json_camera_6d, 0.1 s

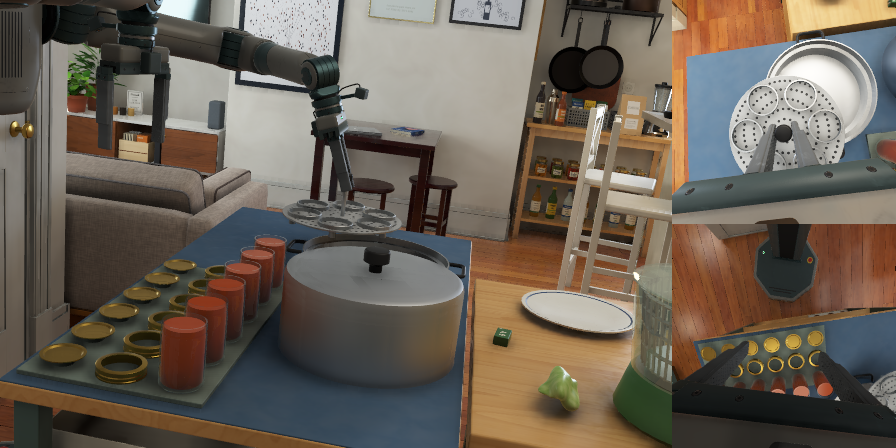R -369 -154 1404, -11 96 25, 46 -18 87, 128. L 25 -90 1774, 23 95 20, -16 24 -96, 27. Base. Camera 535, 10 -96 -25
{"right": {"position": [-0.369, -0.154, 1.404], "rotation": [-0.880, -0.209, 0.426, 0.462, -0.176, 0.869], "gripper": 0.128}, "left": {"position": [0.025, -0.090, 1.774], "rotation": [0.958, -0.192, -0.211, -0.163, 0.237, -0.958], "gripper": 0.027}, "base": [0.000, 0.000, 0.000]}

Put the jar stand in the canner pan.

{"right": {"position": [-0.369, -0.154, 1.404], "rotation": [-0.880, -0.209, 0.426, 0.462, -0.176, 0.869], "gripper": 0.128}, "left": {"position": [0.068, -0.069, 1.708], "rotation": [0.957, -0.199, -0.212, -0.163, 0.235, -0.958], "gripper": 0.000}, "base": [0.000, 0.000, 0.000]}
